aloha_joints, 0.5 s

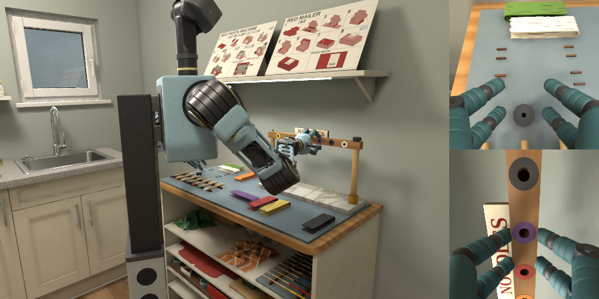R joints 41 -4 -65 74 -46 -34 -100, 600 184 1146, 87 50 1, 1 0 -100, 21, tips 19 -18 131, 19 19 131, -19 19 131, -19 -18 130. L joints -41 22 66 88 77 -53 43, 199 695 950, 65 28 -71, 39 -92 0, 42, tips 19 29 131, 19 -29 131, -19 -29 131, -19 29 131. Torso joints 842. Base. Camera -85 -911 1368, 25 95 -20, 96 -26 -2
[-0.722, 0.382, 1.144, 1.540, 1.342, -0.925, 0.748, 0.38, 0.019, 0.029, 0.131, 0.019, -0.029, 0.131, -0.019, -0.029, 0.131, -0.019, 0.029, 0.131, 0.723, -0.063, -1.140, 1.299, -0.807, -0.592, -1.747, 0.19, 0.019, -0.018, 0.131, 0.019, 0.019, 0.131, -0.019, 0.019, 0.131, -0.019, -0.018, 0.130, 0.842, 0.000, 0.000, 0.000]

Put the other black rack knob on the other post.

[-0.681, 0.341, 1.133, 1.511, 1.349, -0.866, 0.702, 0.37, 0.019, 0.029, 0.131, 0.019, -0.029, 0.131, -0.019, -0.029, 0.131, -0.019, 0.029, 0.131, 0.723, -0.064, -1.142, 1.291, -0.810, -0.587, -1.744, 0.05, 0.019, 0.012, 0.116, 0.019, -0.026, 0.099, -0.019, -0.026, 0.099, -0.019, 0.028, 0.091, 0.841, 0.000, 0.000, 0.000]
